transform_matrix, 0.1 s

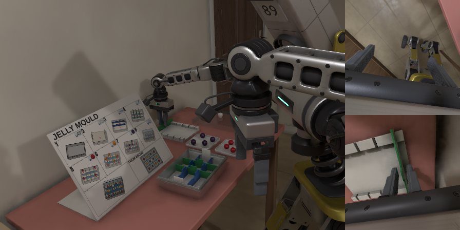R 439 -608 39, 0 0 -100, 77 -63 0, 18. L 289 282 315, 0 0 -100, 0 -100 0, 110. Base. Camera 441 780 647, -3 -92 -38, -99 7 -8
right matrix: 0.632 0.775 0.002 0.439 0.775 -0.632 -0.005 -0.608 -0.002 0.004 -1.000 0.039; gripper: 0.018
left matrix: 1.000 -0.001 0.000 0.289 -0.001 -1.000 -0.001 0.282 0.000 0.001 -1.000 0.315; gripper: 0.110
base: 0.000 0.000 0.000

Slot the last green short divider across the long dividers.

right matrix: 0.632 0.775 0.002 0.439 0.775 -0.632 -0.004 -0.609 -0.002 0.004 -1.000 0.038; gripper: 0.000
left matrix: 1.000 -0.001 0.000 0.289 -0.001 -1.000 -0.001 0.281 0.000 0.001 -1.000 0.315
